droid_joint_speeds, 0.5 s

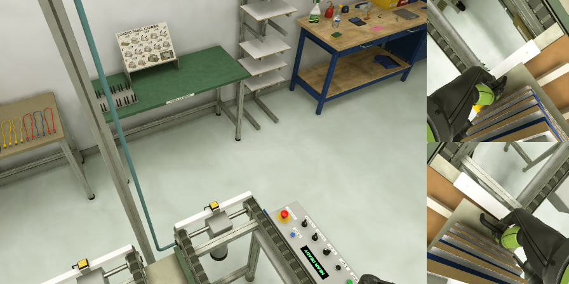R joints 94 44 -72 91 98 -104 137, 506 -175 1079, -1 72 -70, 3 -70 -72, 0, tips 17 46 122, 22 53 126, 7 46 122, -13 49 122, -28 60 110. L joints 95 43 -73 84 98 -103 133, 530 189 1080, 1 -72 -69, -2 -69 72, 0, tips 16 -48 122, 21 -55 126, 5 -48 123, -14 -52 123, -28 -63 110. Torso joints 407. Base. Camera 981 -324 2442, -30 -61 -73, -89 45 -1

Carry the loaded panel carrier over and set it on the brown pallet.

[-0.08, -0.23, -0.06, -0.60, -0.18, 0.08, -0.38, 1.00, 0.000, 0.000, 0.000, 0.000, 0.000, 0.000, 0.000, 0.000, 0.000, 0.000, 0.002, 0.000, 0.001, 0.002, -0.001, -0.04, -0.34, -0.05, -0.64, -0.16, 0.07, -0.37, 1.00, 0.000, 0.000, 0.000, 0.000, 0.000, 0.000, 0.000, 0.000, 0.000, 0.000, 0.000, 0.000, 0.000, 0.000, 0.000, 0.000, 0.000, 0.000, -0.001]
